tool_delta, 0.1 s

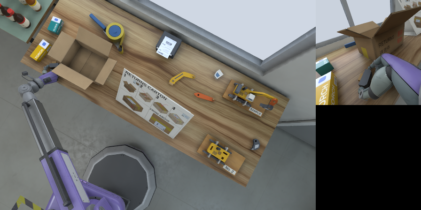R -624 1396 384, -7 62 78, 100 1 9, 35, tips 15 11 122, 16 85 123, 7 37 86, -9 31 78, -18 32 70. Base. Camera 1416, 1 99 10, 100 -1 0

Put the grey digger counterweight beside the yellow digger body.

R500500500500500500497t500501500i500494500m500499500r500500499l500500500 B500500500
